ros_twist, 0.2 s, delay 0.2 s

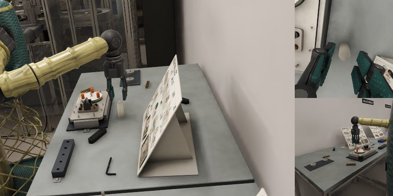R 492 -688 107, 0 0 -100, 89 -46 0, 42. Base. Camera 149 -1936 672, 32 85 -42, 92 -39 -8

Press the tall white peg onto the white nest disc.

twist: {linear: {x: 0.003, y: 0.000, z: -0.074}, angular: {x: 0.00, y: 0.00, z: 0.00}}
gripper: {position: 0.042}
cmd_vel: {linear: {x: 0.000, y: 0.000}, angular: {z: 0.00}}
